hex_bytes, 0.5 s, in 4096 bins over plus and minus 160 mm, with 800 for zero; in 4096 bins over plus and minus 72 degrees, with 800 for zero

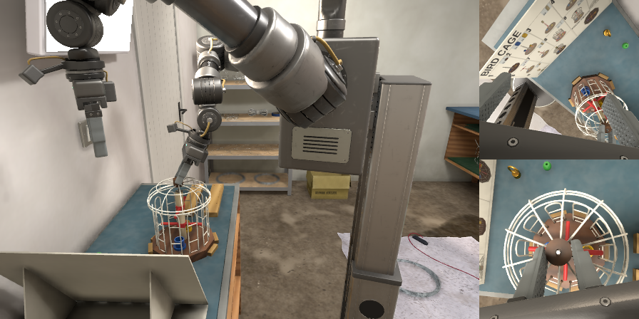R -191 370 860, -47 88 -10, -21 0 98, 29. L -280 166 569, 0 100 0, -48 0 88, 110. Base. Camera 1451, 0 34 94, 100 1 0

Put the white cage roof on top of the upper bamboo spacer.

7B08028867F87FD80BFD9800800800800800800000800800800
